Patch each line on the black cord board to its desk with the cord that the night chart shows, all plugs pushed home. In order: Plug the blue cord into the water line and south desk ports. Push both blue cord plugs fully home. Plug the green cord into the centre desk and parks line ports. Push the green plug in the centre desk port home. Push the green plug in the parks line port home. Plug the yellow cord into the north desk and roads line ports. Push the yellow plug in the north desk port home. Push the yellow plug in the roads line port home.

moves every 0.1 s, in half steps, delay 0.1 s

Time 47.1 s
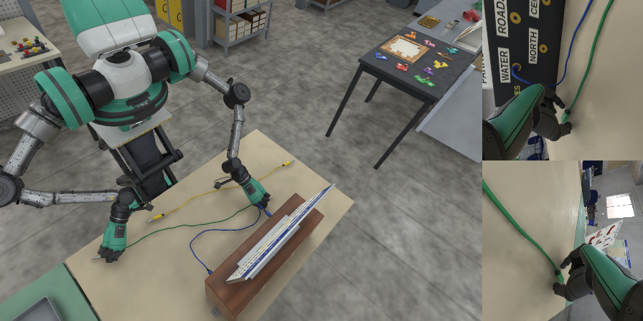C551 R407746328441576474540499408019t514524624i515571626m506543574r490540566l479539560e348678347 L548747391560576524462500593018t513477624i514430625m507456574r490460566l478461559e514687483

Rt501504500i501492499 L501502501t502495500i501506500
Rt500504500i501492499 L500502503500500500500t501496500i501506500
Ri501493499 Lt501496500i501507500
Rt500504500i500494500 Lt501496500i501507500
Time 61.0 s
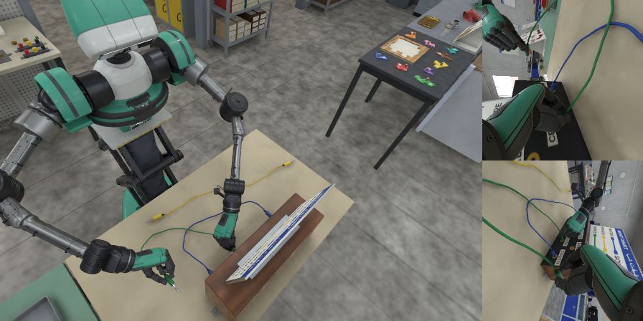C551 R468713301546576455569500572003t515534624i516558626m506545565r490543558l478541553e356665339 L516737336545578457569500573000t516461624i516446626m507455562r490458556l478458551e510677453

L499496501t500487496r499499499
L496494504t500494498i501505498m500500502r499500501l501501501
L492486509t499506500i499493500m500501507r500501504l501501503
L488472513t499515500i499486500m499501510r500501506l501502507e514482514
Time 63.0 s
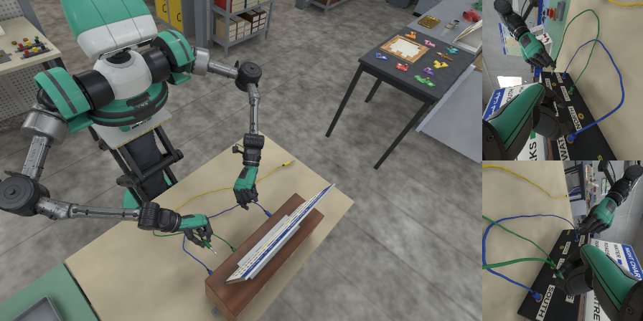C551 R494715331546577455569500572003t515534624i516558626m506545565r490543558l478541553e374669338 L533713369546577456569500572019t515477625i516429626m506456574r490460566l478461560e524664489

R520514488t502510497i502489496m500500499r500500499l500500499 L523498522
Rt501507498i501492497
Rm500499500
Ri501493498l501500500 L499500499
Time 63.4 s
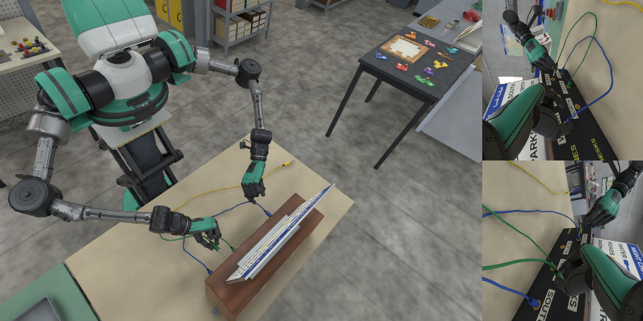C551 R500719330546577455569500572003t516534624i516557626m506545564r490542557l478541552e380671339 L538713374546576455569500572019t515477625i516429626m506456574r490460566l478461560e523664493

hold
hold
R506498494501502501500
R513498490503504503500
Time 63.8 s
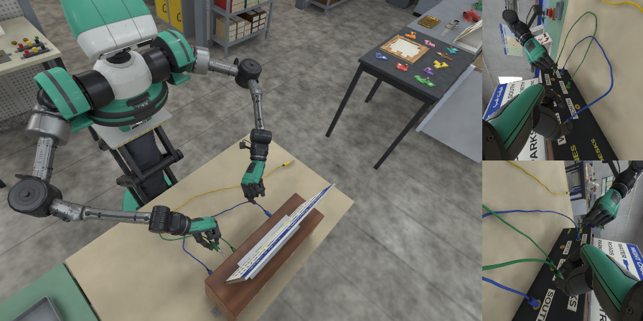C551 R500718330546577455569500572002t515534624i516558626m506544565r490542557l479541552e380671339 L538713374547576455569500572019t515477625i516429626m506456574r490460566l478461560e523664493

R517496488
R515498490501502501500
R510498493501502501500
R506498497
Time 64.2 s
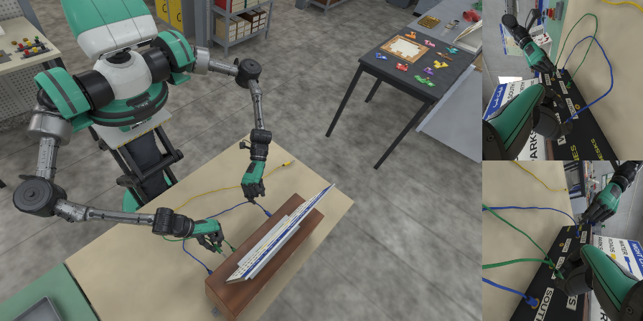C551 R502718328544578456571500571002t515534624i516558626m506544565r490542557l479541552e383671339 L538713374547576455569500572019t515477625i516429626m506456574r490460566l478461560e523664493

R501498499
hold
hold
R501500496
R503502494
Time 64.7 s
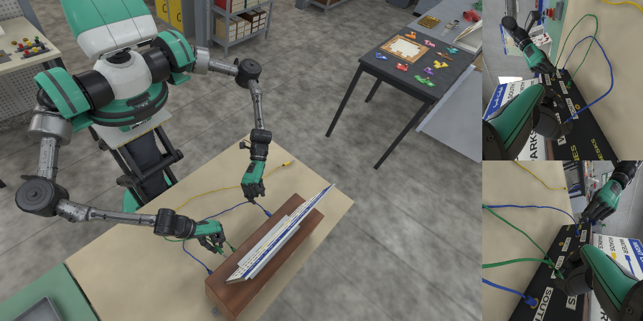C551 R503718327544578456571500570002t515534624i516558626m506544565r490542557l479541552e384671339 L538713374547576455569500572019t515477625i516429626m506456574r490460566l478461560e523664493

R507500493
R510500493
R511498491
R511500491
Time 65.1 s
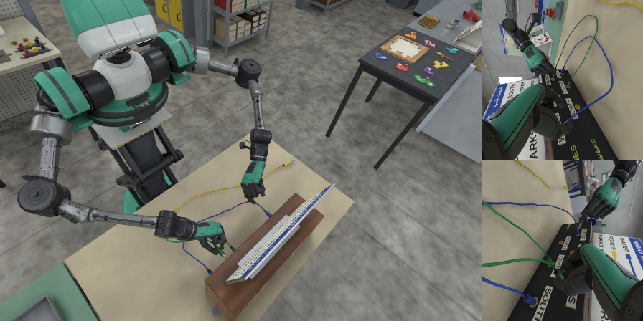C551 R504718326544578456571500570002t515534624i516558626m506544565r490542557l479541552e386671339 L538713374547576455569500572019t515477625i516429626m506456574r490460566l478461560e523664493

R507498493
hold
Rt500509497i501491497
Rt500510497i502490497m500501499
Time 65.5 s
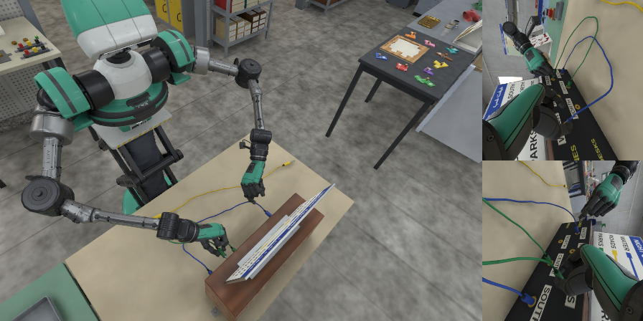C551 R506718325544578456571500570002t516534624i516558626m506544565r490542557l479541552e387671340 L538713374547576455569500572019t515477625i516429626m506456574r490460566l478461560e523664493

Rt500512496i502489496r500500499l500500499
Rt500506498i501494498
Rt500499500i499500500m500499501r500500501l500500501
Ri499501500r500500501l500500501
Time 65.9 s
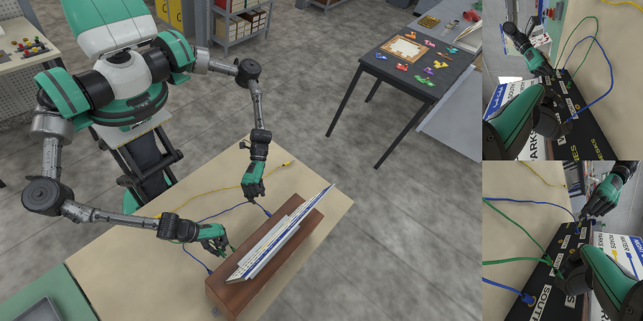C551 R506718324544578456571500570003t516534624i516557626m506545564r490542557l478541551e387671340 L538713374547576455569500572019t515477625i516429626m506456574r490460566l478461560e523664493

Rt500499500i500502500
Rt500498500i500503500
Rt500497500i500503500
Rt500496500i499505500m500500502r500500502l501499502
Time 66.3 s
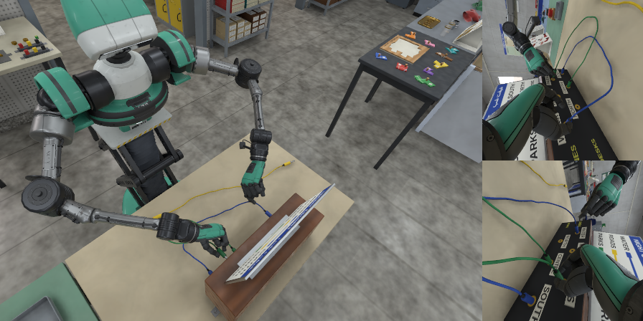C551 R506718324544578456571500570005t516532624i516559626m506544565r490542558l478541552e387671340 L538713374547576455569500572019t515477625i516429626m506456574r490460566l478461560e523664493

Rt499498500r500500503l501499504
Rt499500500m500500507r500500504l500500503
Rr500498506l500500503
R499500501m500501504r500498504
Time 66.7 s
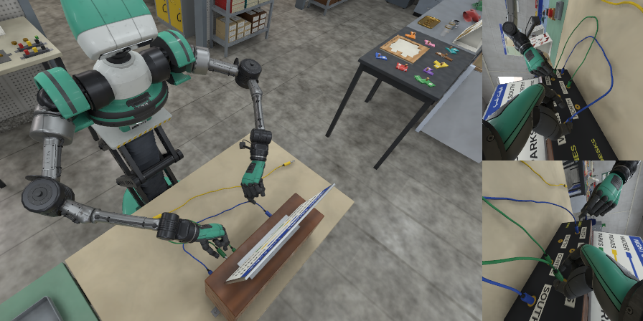C551 R506718324544578456571500570010t515529624i515564626m506544568r490542561l479540555e387671340 L538713374547576455569500572019t515477625i516429626m506456574r490460566l478461560e523664493

R496500504m500500502r500498503l500500502
R490500507m500500502r500500502e490492496
R485500513l500500501
R482500516m500500502
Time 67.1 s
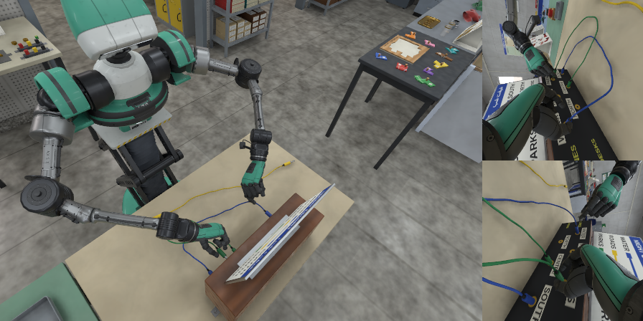C551 R505718325544578456571500570010t515529624i515565626m507544572r490540565l478540557e386671339 L538713374547576455569500572019t515477625i516429626m506456574r490460566l478461560e523664493

R481504517l500499501
R485502513
hold
Rl501499501
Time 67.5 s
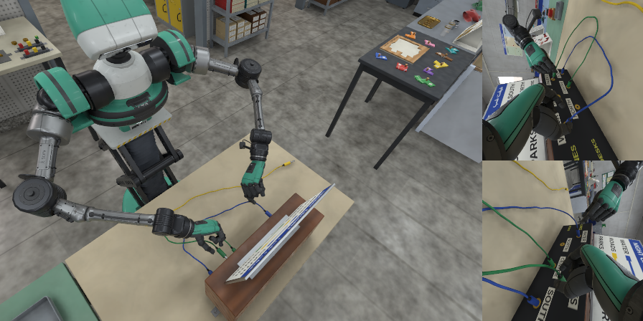C551 R501719328544578456571500570010t515529624i515565626m507544574r490540566l478540559e383670339 L538713374547576455569500572019t515477625i516429626m506456574r490460566l478461560e523664493

hold
hold
R499500499t500505500i501493500
hold
Rt500505500i501493500
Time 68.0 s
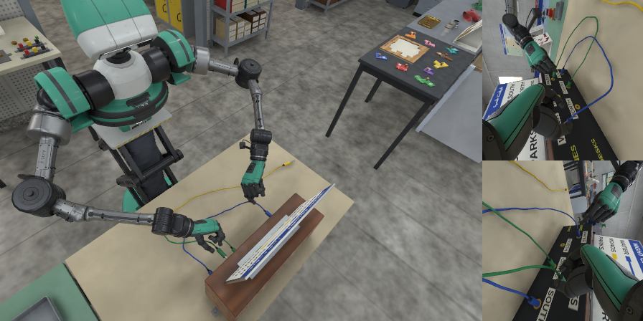C551 R501719328544578456571500570006t515532624i515562626m507544574r490540566l479539560e382670339 L538713374547576455569500572019t515477625i516429626m506456574r490460566l478461560e523664493

R500500500t500505500i501493500
Rt500504500i501493500
R500500500t500504500i501494499
Rt500501499i500495498
